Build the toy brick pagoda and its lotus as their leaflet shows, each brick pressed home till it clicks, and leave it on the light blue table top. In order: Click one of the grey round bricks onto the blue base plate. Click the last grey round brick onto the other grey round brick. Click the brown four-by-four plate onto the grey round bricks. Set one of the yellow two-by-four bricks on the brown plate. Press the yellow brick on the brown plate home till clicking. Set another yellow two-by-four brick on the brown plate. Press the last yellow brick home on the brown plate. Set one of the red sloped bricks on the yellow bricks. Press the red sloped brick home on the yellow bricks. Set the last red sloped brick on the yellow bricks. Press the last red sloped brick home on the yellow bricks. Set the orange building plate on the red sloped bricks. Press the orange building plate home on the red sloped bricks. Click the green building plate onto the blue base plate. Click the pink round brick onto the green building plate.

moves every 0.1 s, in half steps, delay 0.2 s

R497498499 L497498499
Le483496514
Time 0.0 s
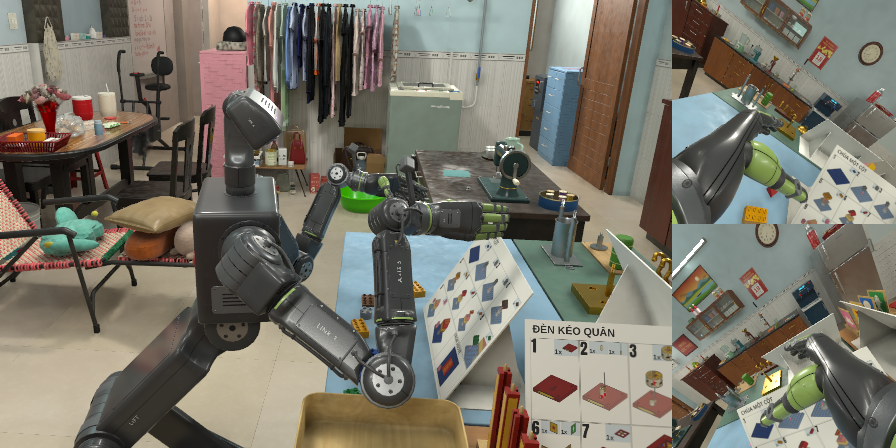C519 R571590537549525584587487453096t515488623i521606624m504606625r487607622l472604602e523643463 L551615647555526421417510445096t515512623i521394624m504394625r487393622l472396602e471669645

Le454490537
L499496498e438482553
Le433474556
Le434468553
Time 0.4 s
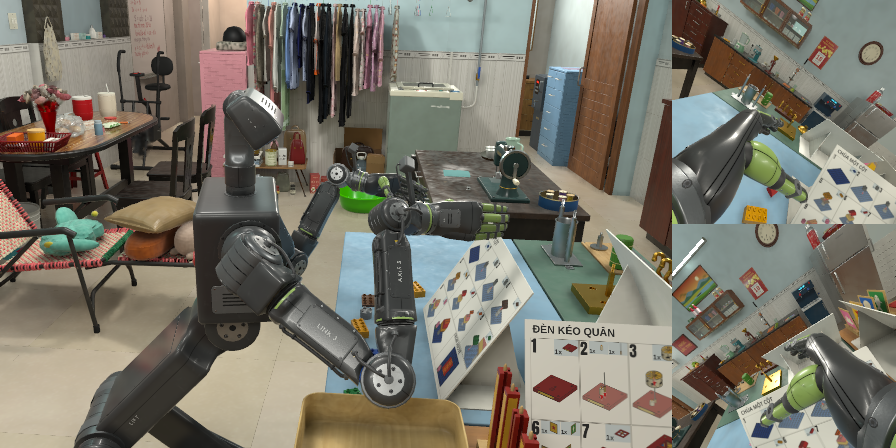C519 R571590537549525584587487453096t515488623i521606624m504606625r487607622l472604602e523643463 L551615647555526421417510445096t515512623i521394624m504394625r487393622l472396602e463667651

Le437462551
Le441456549
R498498497 Le445452545
Le466466529
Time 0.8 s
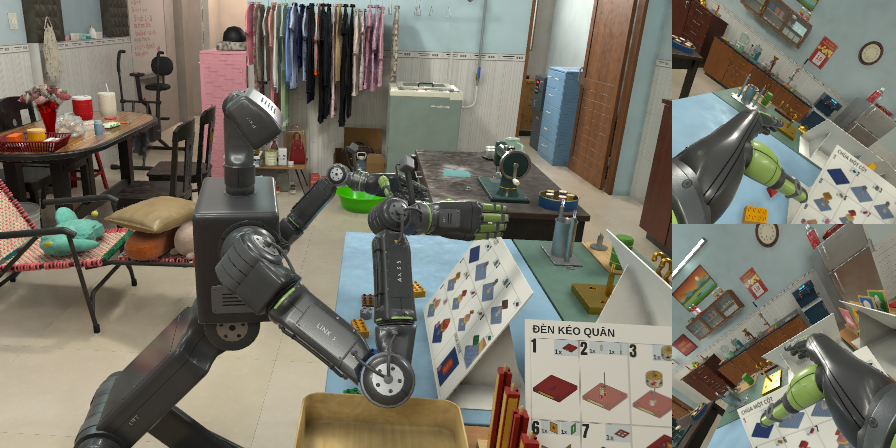C519 R571590537549525584587487453096t515488623i521606624m504606625r487607622l472604602e523643463 L551615647555526421417509445096t515512623i521394624m504394625r487393622l472396602e450659663

hold
L498498497
hold
hold
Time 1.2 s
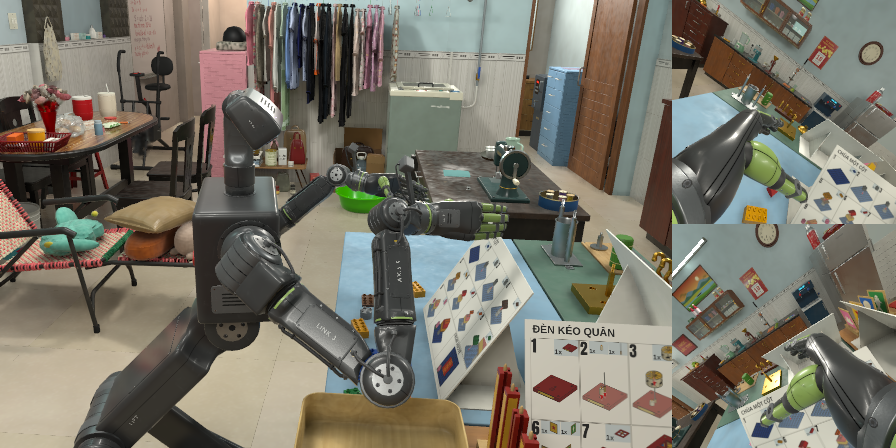C519 R571590537549525584587487453096t515488623i521606624m504606625r487607622l472604602e523643463 L551616647555526421417509445096t515512623i521394624m504394625r487393622l472396602e445654666

hold
Li499500500m500507500r500502500
Li497500500m500533494r500520501l501508504
Li495500500m501556473r501552487l503537506
Li495500500m502551457r502563458l507561486
Lm501529460r502543447l506555457
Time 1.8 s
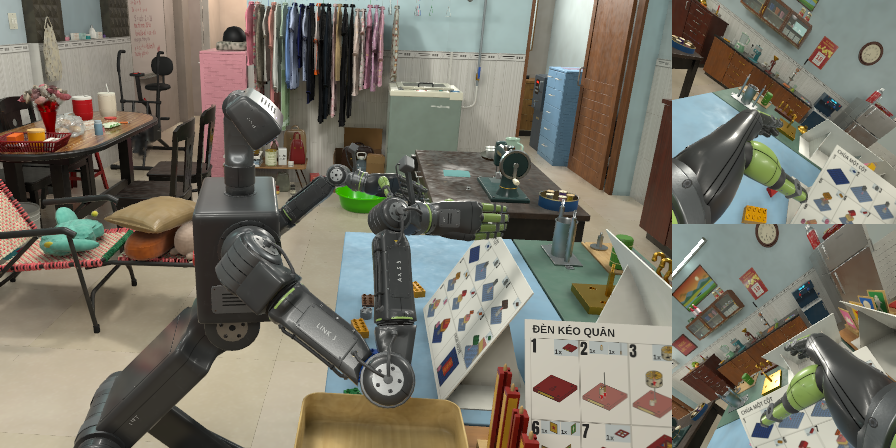C519 R571590537549525584587487453096t515488623i521606624m504606625r487607622l472604602e523643463 L551616647555526421417509445086t515512623i518395624m505428618r488417622l473408608e445654666

Lr502515460l504527453
Lm501503491r501501486l501504471
Lm501500494r500500498l500499493
Lr500500497l501500497
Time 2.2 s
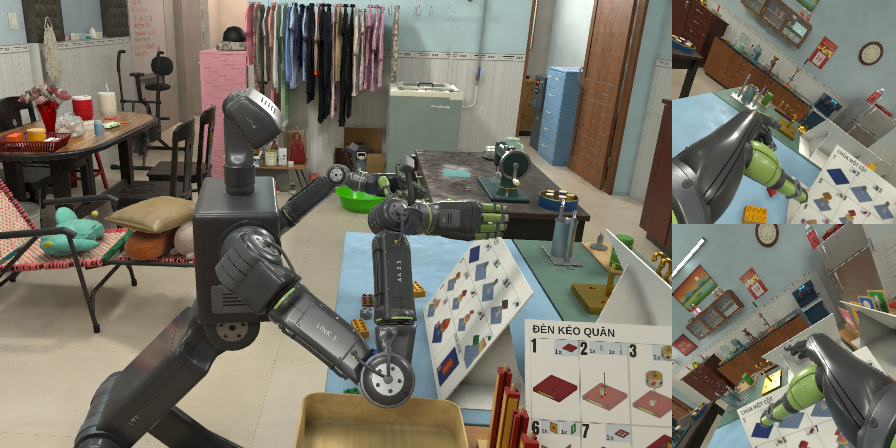C519 R571590537549525584587487453096t515488623i521606624m504606625r487607622l472604602e523643463 L551616647555526421417509445071t515512623i515395624m506457578r490460569l478461562e445654666

hold
Lr500500498
Lr500500499
hold
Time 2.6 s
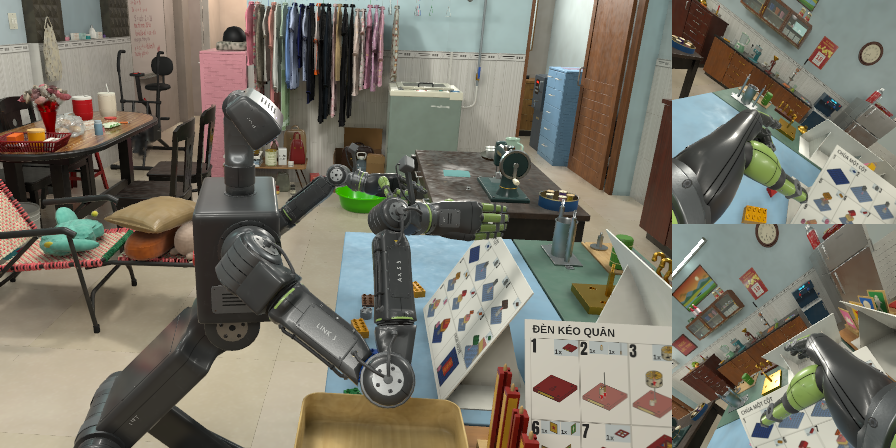C519 R571590537549525584587487453096t515488623i521606624m504606625r487607622l472604602e523643463 L551616647555526421417509445072t515512623i515395624m507456574r490460567l479461559e445654666

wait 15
R508478486494504506500
R521458472489508513500
R542460451485510518500
R557478434481512520500
R562488422479512521500
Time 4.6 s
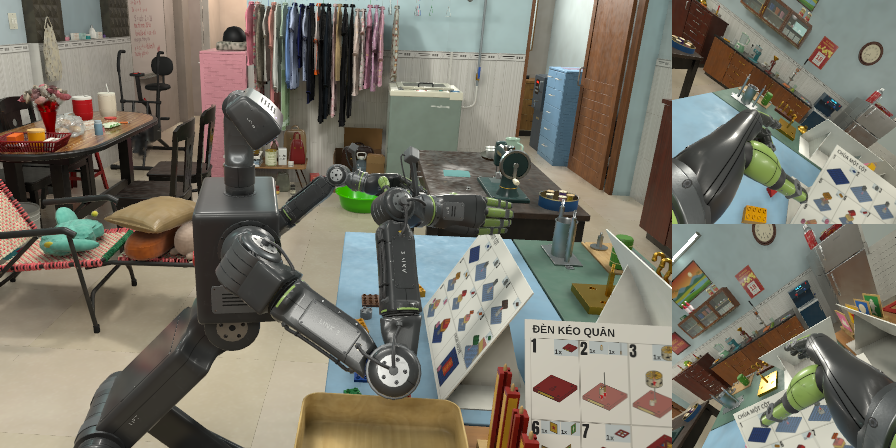C519 R574585533550532580586490450096t515488623i521606624m504606625r487607622l472604602e527634463 L551616647555526421417509445072t515512623i515395624m507456574r490460567l479461559e445654666

R559492417479512521500 L498496497
R544492411479514521500
R525494406479514521500
R496496406479514521500e482456455
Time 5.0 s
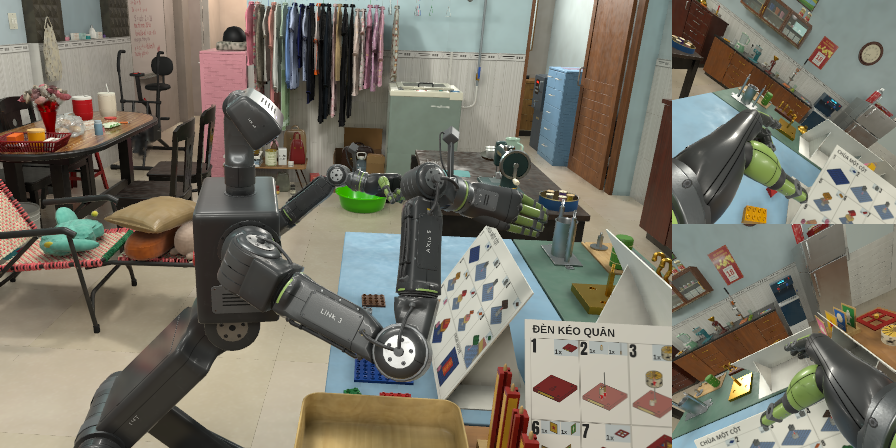C519 R588584516550552570583495444096t515488623i521606624m504606625r487607622l472604602e528624457 L551615647555526421417509445072t515512623i515395624m507456574r490460567l479461559e445654666

R472502417481512520500e467452436
R466520434482512517500e457458432
R473538456485510515500e460476445
R486542478489508513500e471484464
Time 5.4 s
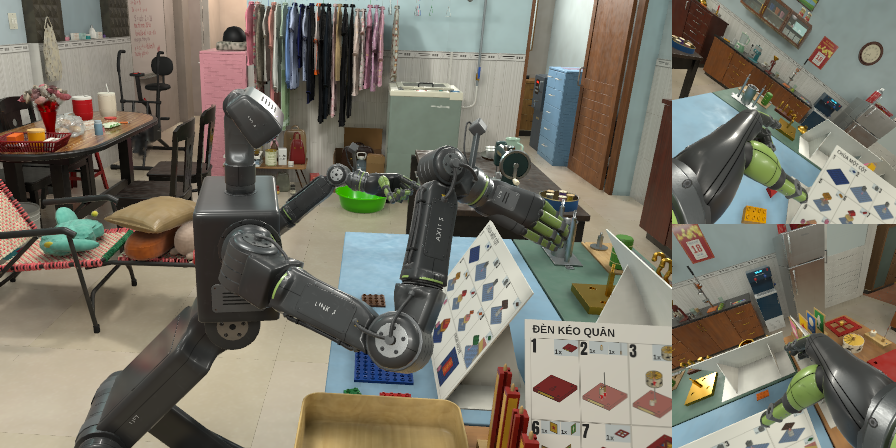C519 R586585497547568556577499437096t515488623i521606624m504606625r487607622l472604602e522614445 L551615647555526421417509445072t515512623i515395624m507456574r490460567l479461559e445654666

R496538493491506509500e487496485
R500522500494502506500e494496494
Re500502500
hold
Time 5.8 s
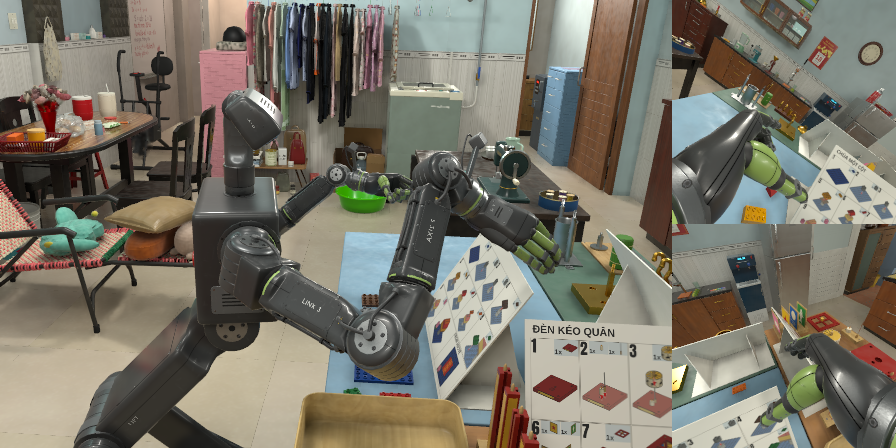C519 R584594492544576548574500433096t515488623i521606624m504606625r487607622l472604602e518613440 L551615647555526421417509445072t515512623i515395624m507456574r490460567l479461559e446655667

R497500499
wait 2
R497498499
hold
R497496499
hold
R497498499
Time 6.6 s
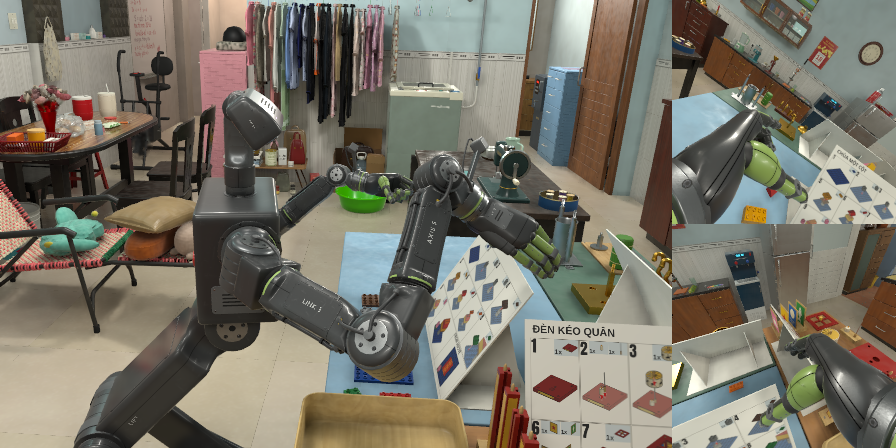C519 R584594492543577547574500433096t515488623i521606624m504606625r487607622l472604602e518613440 L551615647555526421417509445072t515512623i515395624m507456574r490460567l479461559e446654666

hold
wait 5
B497503494
B491510482
B483518468
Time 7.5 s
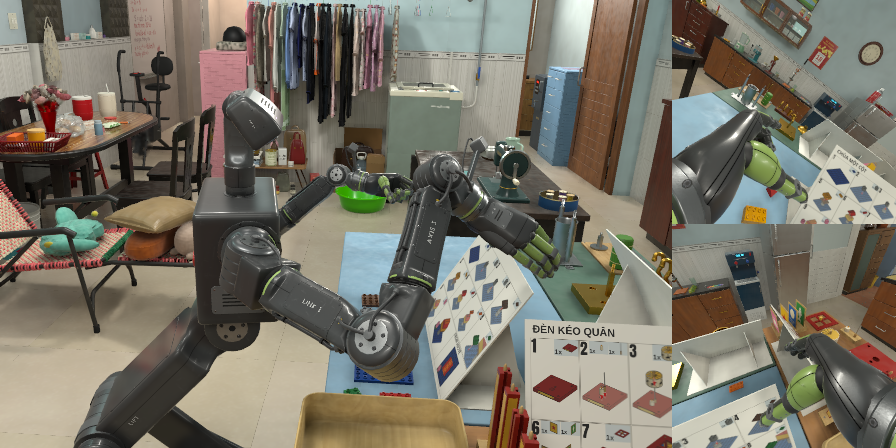C519 R584594492543577547574500433096t515488623i521606624m504606625r487607622l472604602e517613440 L551615646555526421417509445072t515512623i515395624m507456574r490460567l479461559e446654667

B476526455
B471533443
B467538434
B464541429
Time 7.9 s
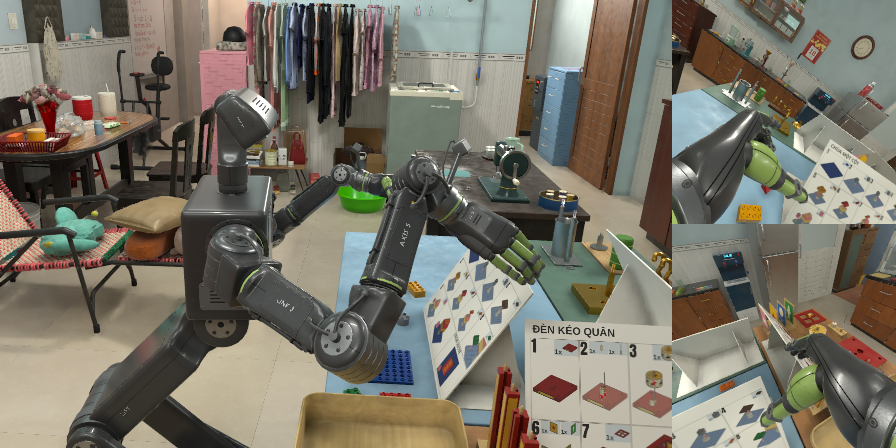C519 R568594485548577543566500425096t515488623i521606624m504606625r487607622l472604602e492613441 L552615642547526415412509454072t515512623i515395624m507456574r490460567l479461559e450655675

B463543426
B465542428
B467539433
B470534441
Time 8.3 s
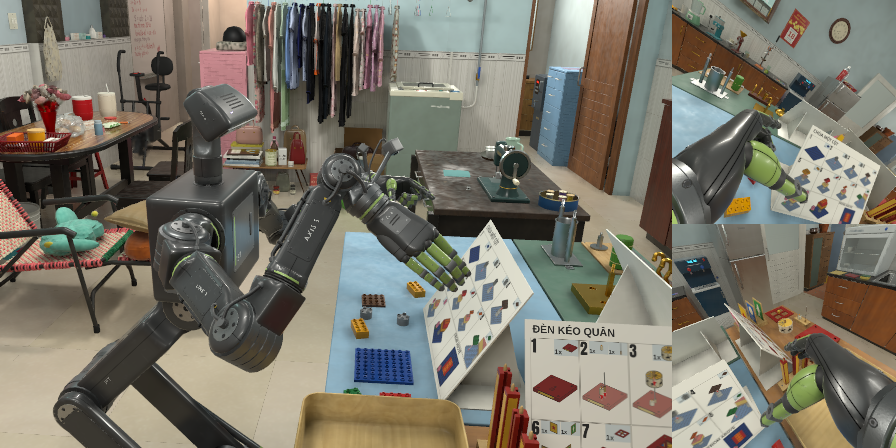C519 R534594476556577531549500413096t515488623i521606624m504606625r487607622l472604602e451613450 L553615633527526407404509474072t515512623i515395624m507456574r490460567l479461559e461654687

B475529449
B481521462
B488513477
hold
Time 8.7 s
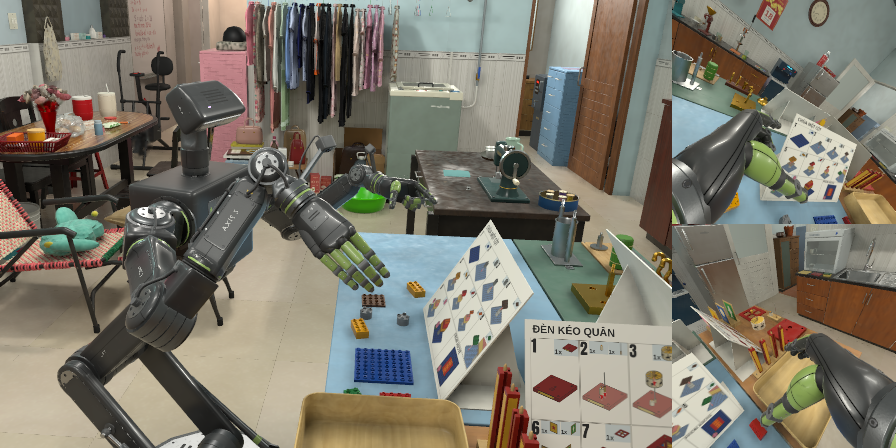C519 R508594476561577521533499406096t515488623i521606624m504606625r487607622l472604602e423613461 L552615627511526404401509491072t515512623i515395624m507456574r490460567l479461559e470654694

hold
hold
hold
hold
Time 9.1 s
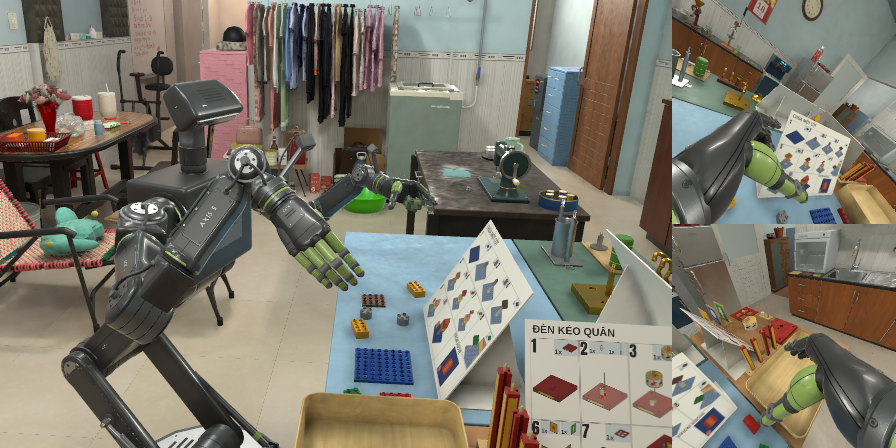C519 R504594475561577520531500405096t515488623i521606624m504606625r487607622l472604602e421613462 L552615625509526404401509493072t515512623i515395624m507456574r490460567l479461559e471654695

hold
hold
hold
hold
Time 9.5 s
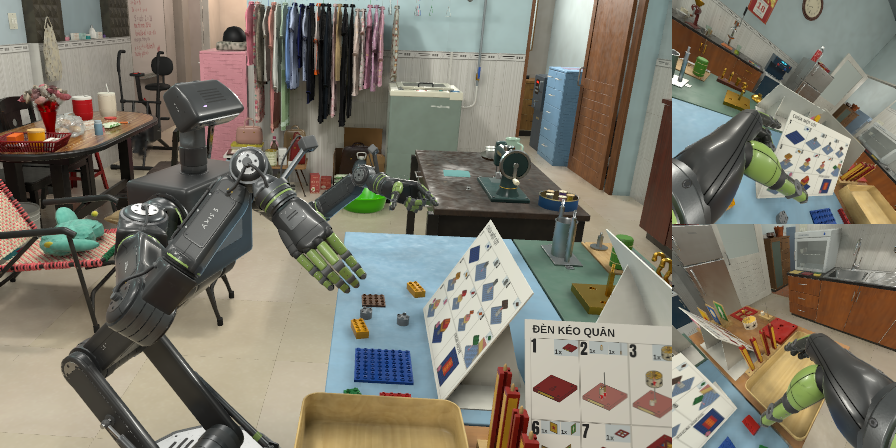C519 R504594475561577520531500405096t515488623i521606624m504606625r487607622l472604602e421613462 L552615625509526404401509493072t515512623i515395624m507456574r490460567l479461559e470654695

hold
hold
hold
hold
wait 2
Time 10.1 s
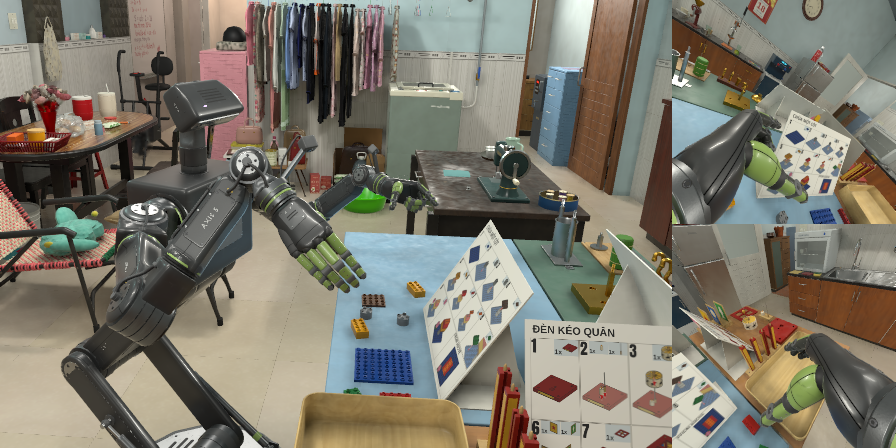C519 R504594475561577520531500405096t515488623i521606624m504606625r487607622l472604602e421613462 L552615625509526404401509493072t515512623i515395624m507456574r490460567l479461559e470654695

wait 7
L493522483509508500500t500494502i500512502
L489546465521516500500t500488502i500517502
L485554458525520500500t500489501i500516501
L485552460525522500500t500489500i500511500
L481550462522522499500t500491499i500510500
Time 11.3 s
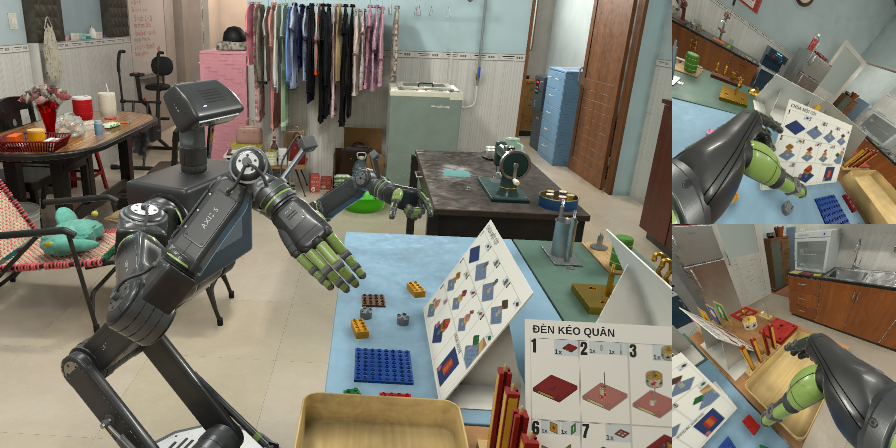C519 R504594475561577520531500405096t515488623i521606624m504606625r487607622l472604602e421613462 L550624619500537407401509504054t515502625i515410626m507456574r490460566l479461559e472653695

L479548463520522498500t500490500i500505500
L477548467521524497500t500490500i500504500
L475546468521524497500i500507499r500500499
L473544469519524496500t500498500i500502500
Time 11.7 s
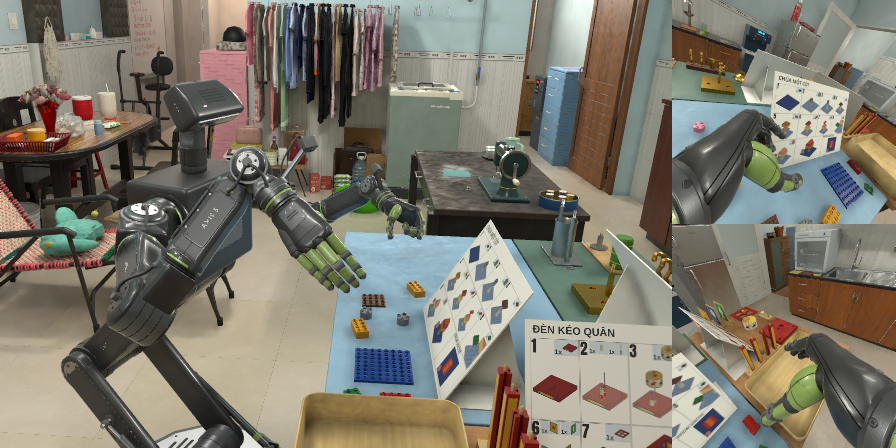C519 R504594475561577520531500405096t515488623i521606624m504606625r487607622l472604602e421613462 L546636611485552416403509523038t515491625i515419626m507456574r490460566l479461559e475651695

L474542471519524496500t500497500i500504500
L474540473519526496500t500499500i500497500
L473536476516526496500
L471536477516526496500
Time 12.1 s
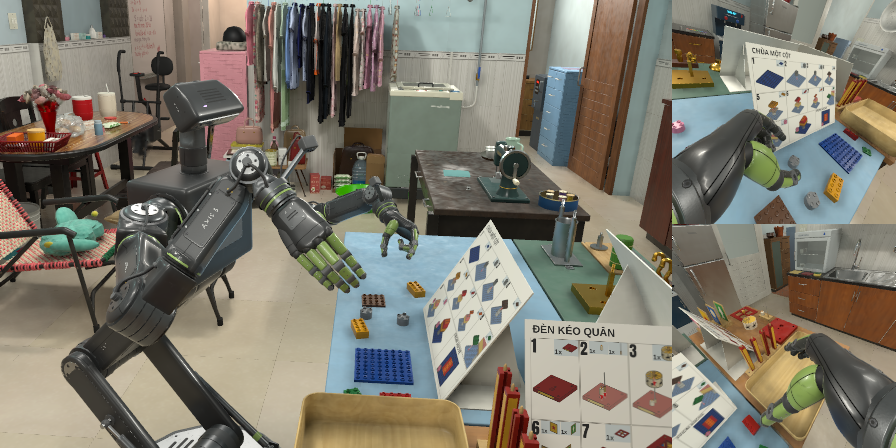C519 R504594475561577520531500405096t515488623i521606624m504606625r487607622l472604602e421613462 L540646605472564428409506541032t515486625i515423625m507456574r490460566l479461559e478650693

L469536478516526496500
L470534480516526496500
L470532480515526494500
L470532483513526495500
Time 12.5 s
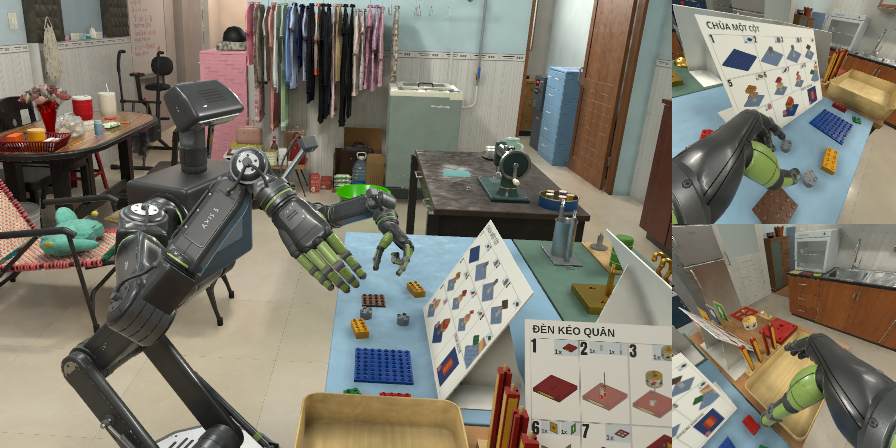C519 R504594475561577520531500405096t515488623i521606624m504606625r487607622l472604602e421613462 L534654601461572443419503559033t515486625i515420625m507456574r490460566l479461559e481650691

L472528486511526496500
L482516492508516498500
hold
hold
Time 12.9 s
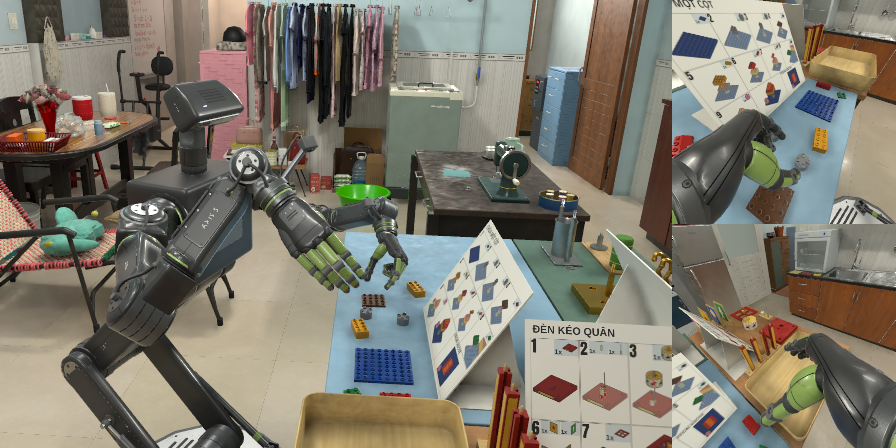C519 R504594475561577520531500405096t515488623i521606624m504606625r487607622l472604602e421613462 L528661598455578456431500572033t515486625i515420625m507456574r490460566l479461559e484651688

hold
hold
hold
L498496501
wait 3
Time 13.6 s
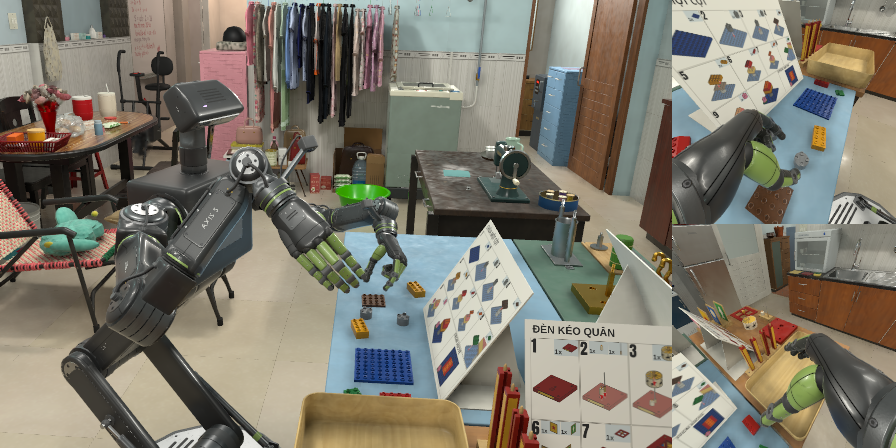C519 R504594475561577520531500405096t515488623i521606624m504606625r487607622l472604602e421613462 L528660599455578456430500572033t515486625i515420625m507456574r490460566l479461559e484651688

L487516489499498498500
L477534476499494498500
L472548470500490500500
L474550471500490500500
L481550479500492500500
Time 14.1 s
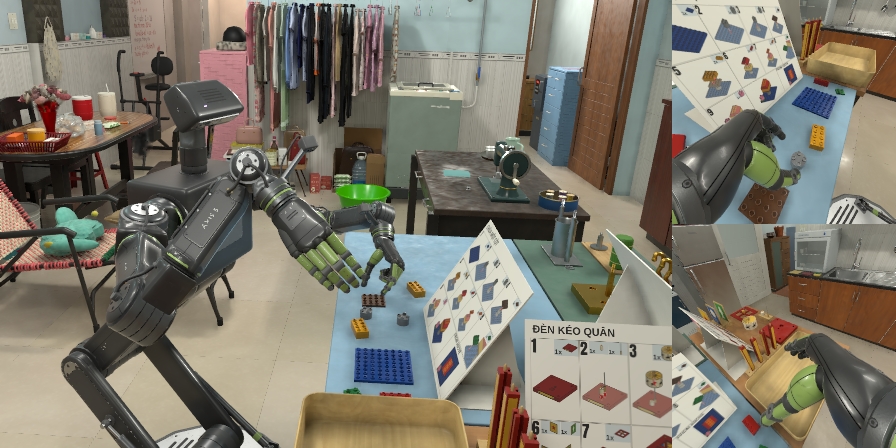C519 R504594475561577520531500405096t515488623i521606624m504606625r487607622l472604602e421613462 L525665595456578455428500570033t515486625i515420625m507456574r490460566l479461559e481654688

L490546490500494500500
L494538497
L497528502
L498514501499500498500
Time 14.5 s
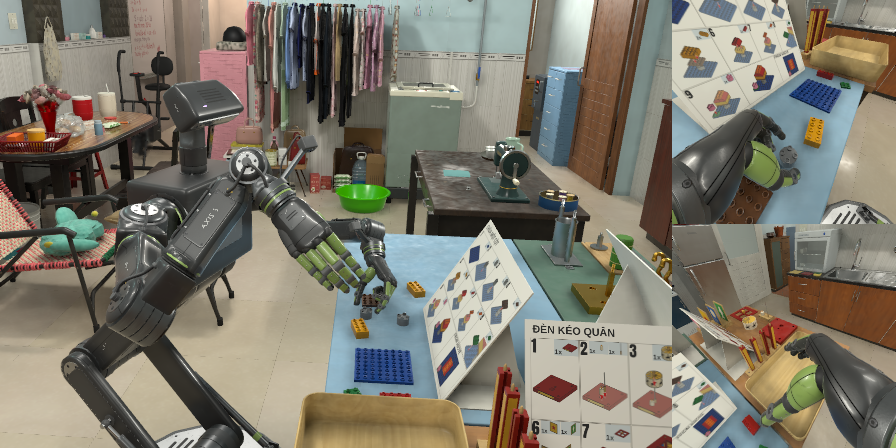C519 R504594475561577520531500405096t515488623i521606624m504606625r487607622l472604602e421613462 L522676591458578453425500566033t515486625i515420625m507456574r490460566l479461559e477658687

hold
hold
L498494501t498495500i500505500
L498486501
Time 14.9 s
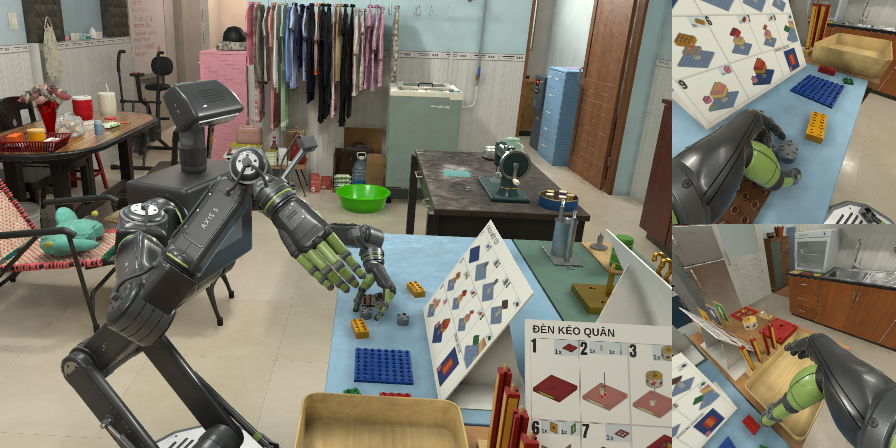C519 R504594475561577520531500405096t515488623i521606624m504606625r487607622l472604602e421613462 L522679591459578452425500566033t516487625i515420625m507456574r490460566l479461559e476659687

L498486501t499495500i500505500
Lt500495500i500504500
Li500504500
Lt500496500i500504500
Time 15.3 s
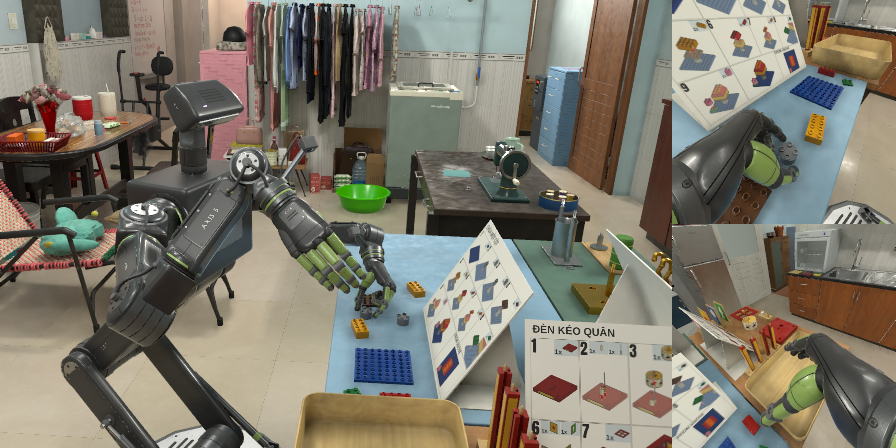C519 R504594475561577520531500405096t515488623i521606624m504606625r487607622l472604602e421613462 L522677591459578452425500566025t515481625i515426625m507456574r490460566l479461559e476658687

Lt500495500i500504500
Lt500495500i500504500
Lt500495500i500504500
Lt500495500i500504500
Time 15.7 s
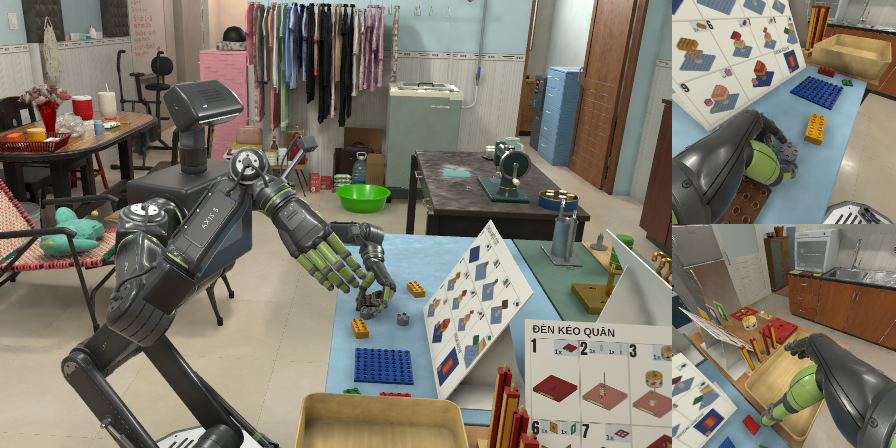C519 R504594475561577520531500405096t515488623i521606624m504606625r487607622l472604602e421613462 L522677591459578452425500566017t515476625i515430625m507456574r490460566l479461559e476658687

Lt501493498i501506499
Lt501481494i502518495m500500497r500499498l500499498
Lt503471489i504528489r500500497l500500497
Lt503469488i505531487m500500497r500500497l501500497
Lt503469488i506532487m500500497r500500497l501500497
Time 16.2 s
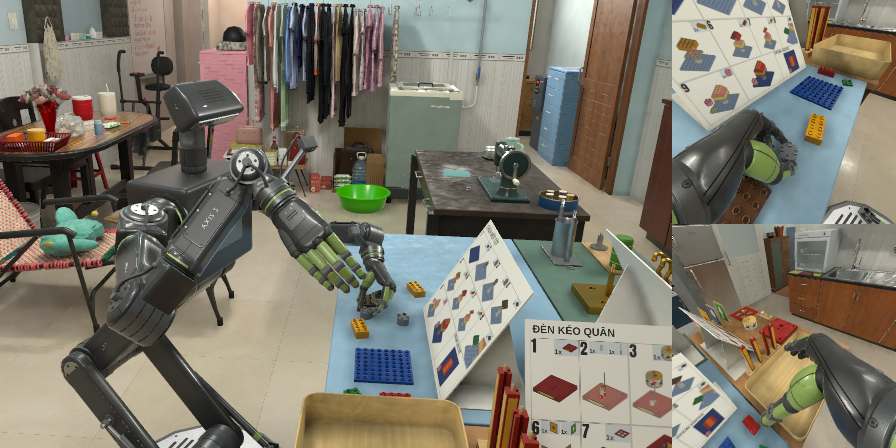C519 R504594475561577520531500405096t515488623i521606624m504606625r487607622l472604602e421613462 L522677591459578452425500566014t515473624i515432625m507456572r490460565l479461558e476658687

Lm500500497r500500497
L498492501m500500497r500500497l500500498
L498466501500498500500m500500497r500500497l500500498
L500436500500496500500
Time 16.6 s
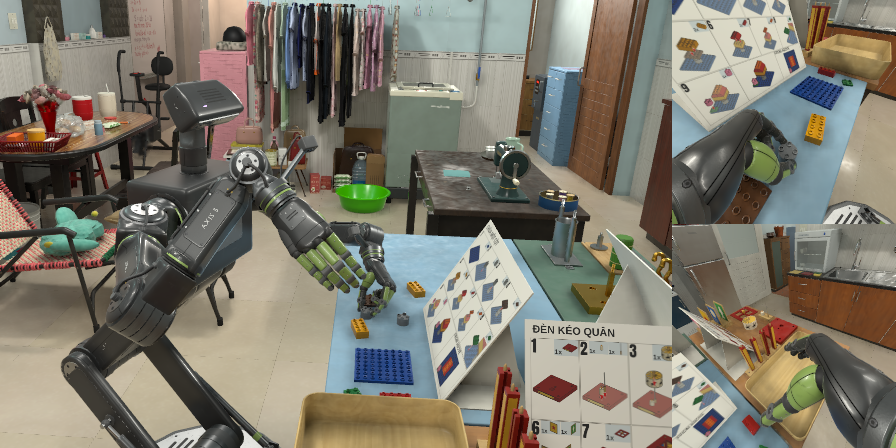C519 R504594475561577520531500405096t515488623i521606624m504606625r487607622l472604602e421613462 L522677591459578452425500566013t515472624i515432625m507456569r490460561l479461555e476658687

L501414497500490500500m500500497r500499497l500499498
L501400497500486500500
L503392496500484500500m500500497
L504390495498482501500e544472484
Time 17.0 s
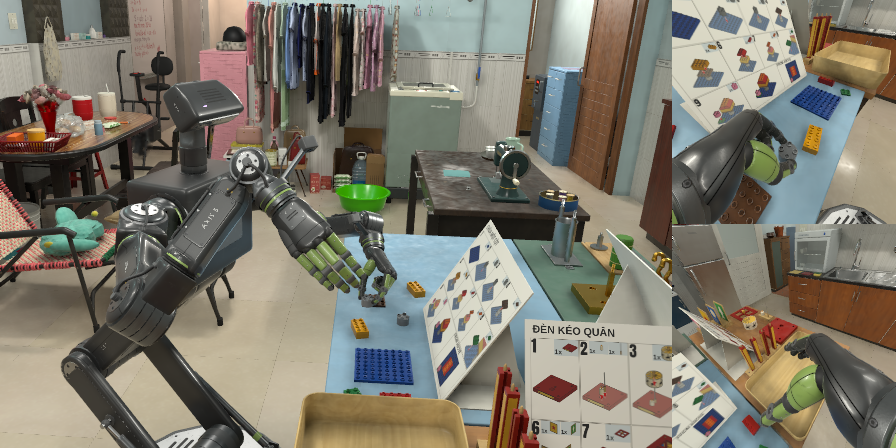C519 R504594475561577520531500405096t515488623i521606624m504606625r487607622l472604602e421613462 L522663591461578450421500562013t515472624i515432625m507456565r491460558l479460553e482653688

L506392494498482501500m500499498r499499499l500499499e547470478
L505392493500484500500e554462474
L505394484500484500500e564458462
L507402468500482500500r500498499l500499499
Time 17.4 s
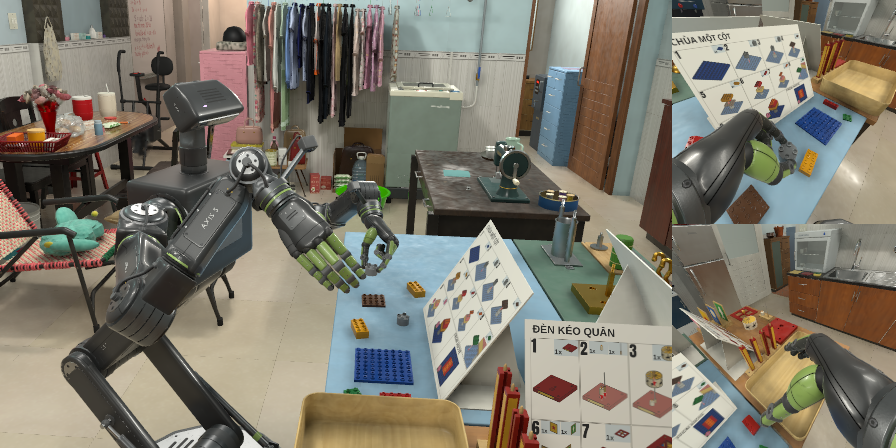C519 R504594475561577520531500405096t515488623i521606624m504606625r487607622l472604602e421613462 L524640589468578446414500551013t515472624i515432625m507456563r490459557l478459551e492646684

L510432440500482500500
L509466414497484499500
L509500401497488499500
L508520399500490500500
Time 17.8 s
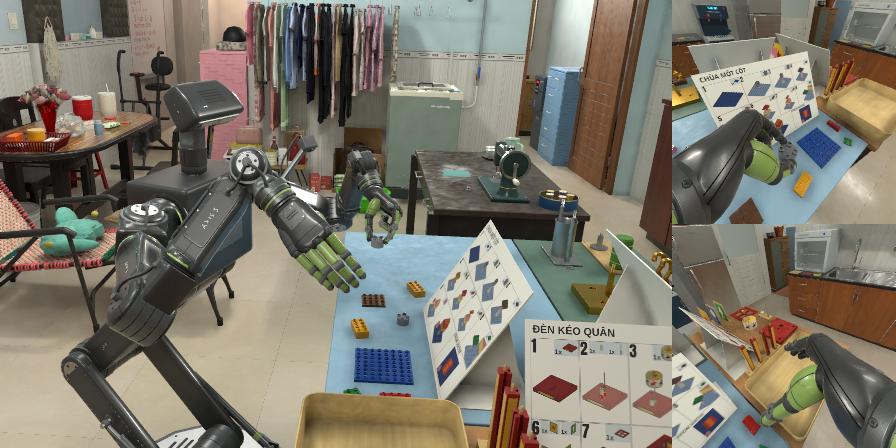C519 R504594475561577520531500405096t515488623i521606624m504606625r487607622l472604602e421613462 L527623579475578442408500539013t515472624i515432625m507455562r490457556l478458550e506639669

L509532401500494500500
L509534401
L509536401
L509534401
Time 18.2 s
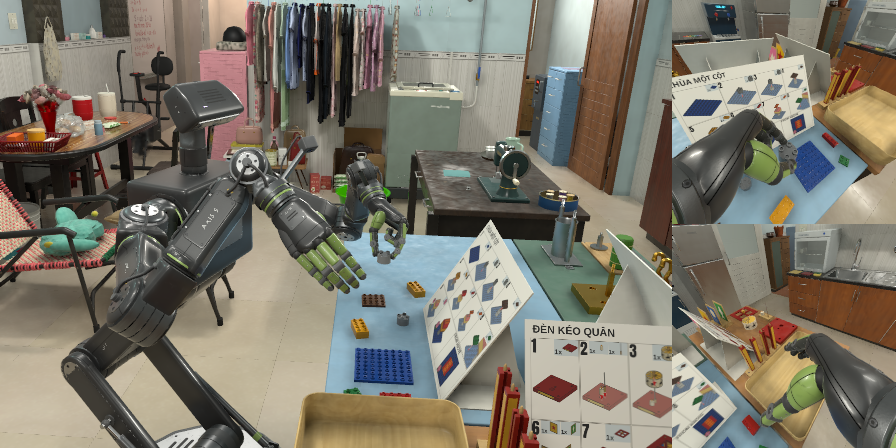C519 R504594475561577520531500405096t515488623i521606624m504606625r487607622l472604602e421613462 L529627557478578441406500534013t515472624i515432625m507455562r490457556l478458550e510641650

L509536401
L507540407
L503556420
L499574441
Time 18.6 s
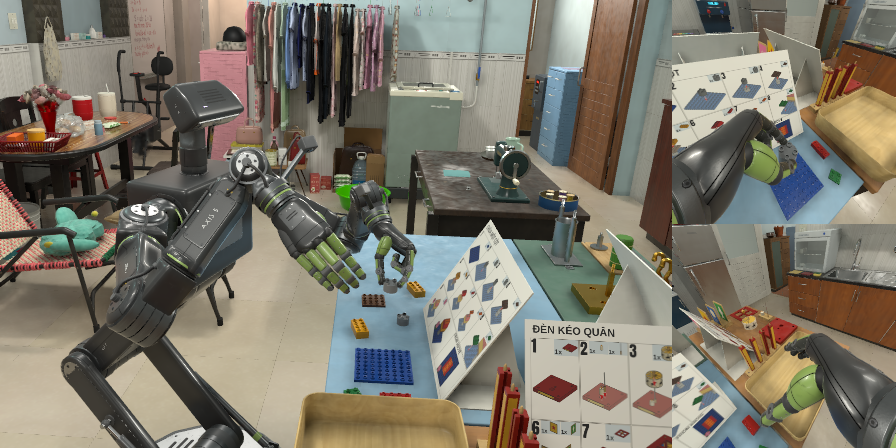C519 R504594475561577520531500405096t515488623i521606624m504606625r487607622l472604602e421613462 L531635536478578441406500534013t515472624i515432625m507455562r490457556l478458550e510643633

L494586485
L488588523
L485580543
L486568540t502469488e476534550
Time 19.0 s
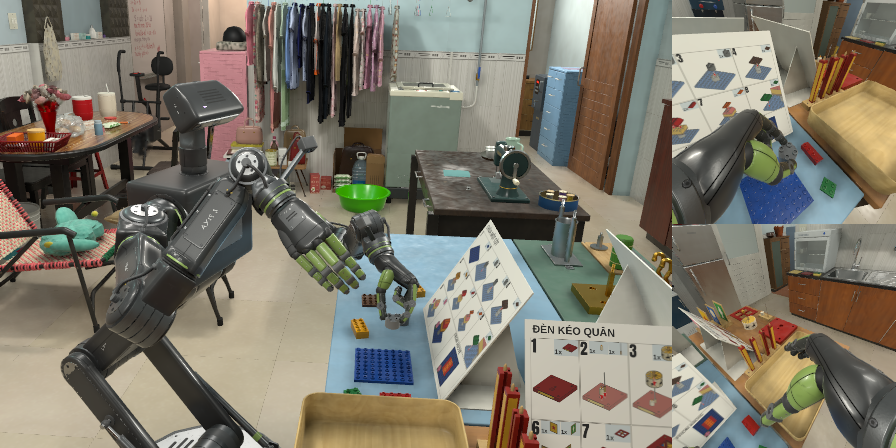C519 R504595474561577520531500405096t515488623i521606624m504606625r487607622l472604602e421613462 L530651526479578441406500534013t515472624i515432625m507455562r490457556l478458550e504652632

L491554528
L494542517
L498524508
hold
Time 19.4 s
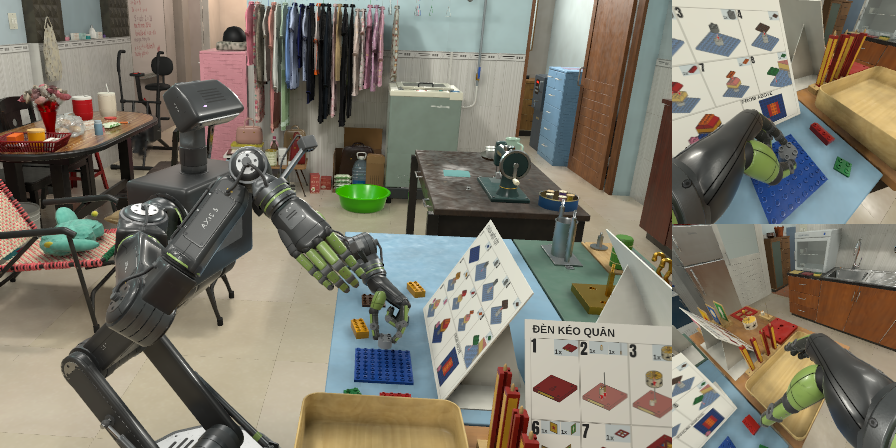C519 R504594475561577520531500405096t515488623i521606624m504606625r487607622l472604602e421613462 L528664533479577440406501534013t514472624i515432625m507455562r490457556l478458550e500658641

hold
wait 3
L500498504
hold
hold
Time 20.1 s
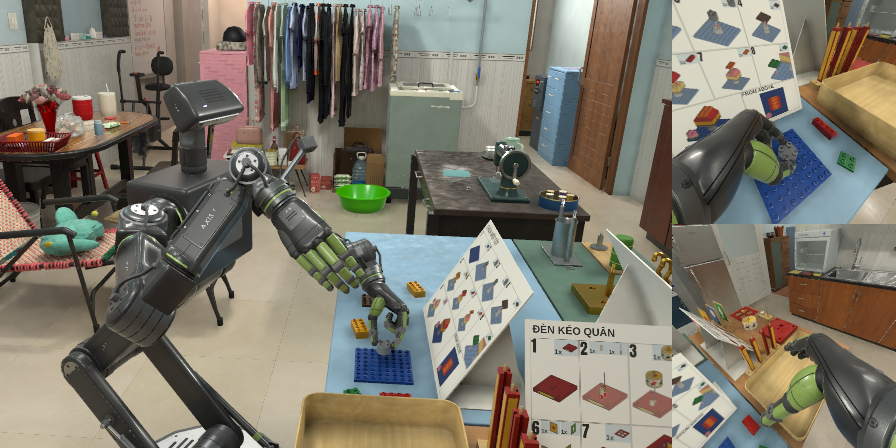C519 R504594475561577520531500405096t515488623i521606624m504606625r487607622l472604602e421613462 L528667534479577440406500534013t514472624i515432625m507455562r490457556l478458550e499658641

hold
L498512501499496498500
L497526499
L497530499500496500500
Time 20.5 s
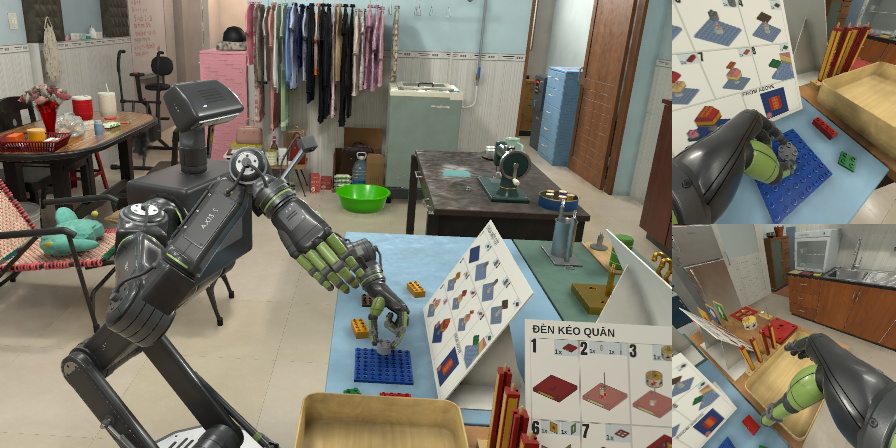C519 R504594475561577520531500405096t515488623i521606624m504606625r487607622l472604602e421613462 L528668534480577440406501533013t514472624i515432625m507455562r490457556l478458550e499659641

L501522502
L499512503
hold
hold
